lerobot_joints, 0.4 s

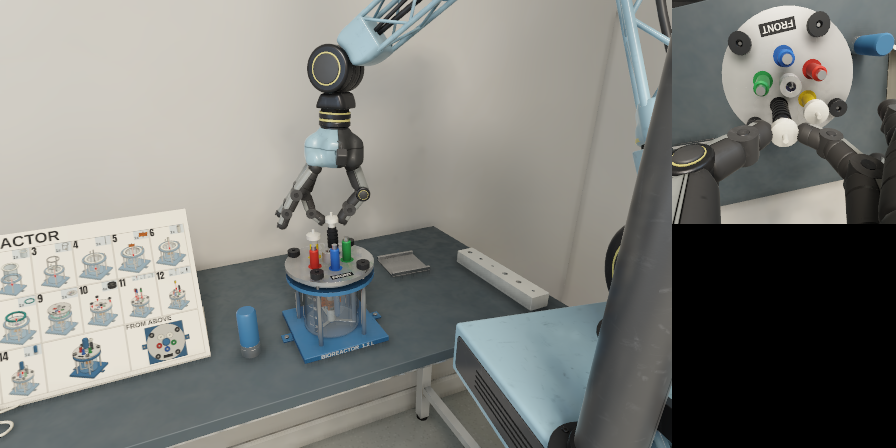R joints 8 20 54 114 -17 52 -31, 493 351 247, 0 7 -100, 8 99 7, 21, tips 0 -23 173, 30 98 175, 0 21 177, -30 103 173. Torso joints 453. Base. Camera -278 473 535, 92 -15 -37, -18 -98 -4
{"j1.pos": 7.7, "j2.pos": 20.1, "j3.pos": 53.8, "j4.pos": 114.4, "j5.pos": -16.6, "j6.pos": 51.9, "j7.pos": -31.0, "grip.pos": 13, "thumb_x.pos": 0.0, "thumb_y.pos": -22.6, "thumb_z.pos": 173.2, "index_x.pos": 30.3, "index_y.pos": 98.4, "index_z.pos": 175.3, "middle_x.pos": 0.0, "middle_y.pos": 21.2, "middle_z.pos": 176.8, "ring_x.pos": -30.3, "ring_y.pos": 103.2, "ring_z.pos": 173.3, "t1.pos": 452.7, "forward.pos": 0.0, "left.pos": 0.0, "turn_left.pos": 0.0}

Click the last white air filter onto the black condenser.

{"j1.pos": 9.4, "j2.pos": 18.8, "j3.pos": 54.7, "j4.pos": 115.0, "j5.pos": -15.0, "j6.pos": 51.1, "j7.pos": -32.7, "grip.pos": 4, "thumb_x.pos": 0.0, "thumb_y.pos": 10.7, "thumb_z.pos": 156.9, "index_x.pos": 30.3, "index_y.pos": 98.3, "index_z.pos": 175.3, "middle_x.pos": 0.0, "middle_y.pos": -31.7, "middle_z.pos": 144.1, "ring_x.pos": -30.3, "ring_y.pos": 108.7, "ring_z.pos": 169.8, "t1.pos": 451.8, "forward.pos": 0.1, "left.pos": 0.0, "turn_left.pos": 0.0}
